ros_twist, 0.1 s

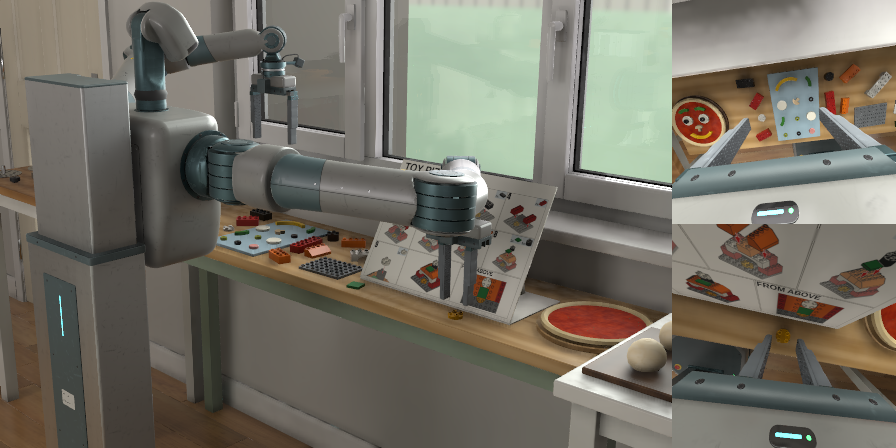R 445 -485 49, 1 0 -100, 4 -100 0, 46. L 639 274 267, 0 0 -100, 0 -100 0, 128. Base. Camera -1018 -1534 692, 70 67 -26, 69 -72 0

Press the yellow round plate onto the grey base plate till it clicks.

right_twist: {linear: {x: 0.005, y: 0.006, z: -0.082}, angular: {x: 0.00, y: 0.00, z: 0.00}}
right_gripper: {position: 0.046}
left_twist: {linear: {x: 0.000, y: 0.000, z: 0.000}, angular: {x: 0.00, y: 0.00, z: 0.00}}
left_gripper: {position: 0.128}
cmd_vel: {linear: {x: 0.000, y: 0.000}, angular: {z: 0.00}}
